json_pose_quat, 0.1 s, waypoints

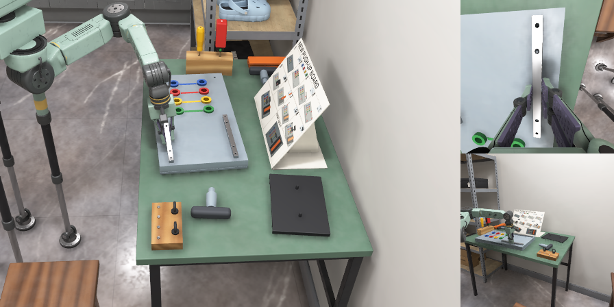R 650 125 63, 11 8 -99, -82 -56 -14, 16. Base. Camera 1365 -1124 1197, -28 71 -64, 91 41 6
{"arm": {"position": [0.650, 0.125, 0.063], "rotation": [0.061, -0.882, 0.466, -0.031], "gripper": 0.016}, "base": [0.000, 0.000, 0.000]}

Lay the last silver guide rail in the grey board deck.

{"arm": {"rotation": [0.063, -0.882, 0.467, -0.029], "gripper": 0.028}, "base": [0.001, 0.000, 0.000]}
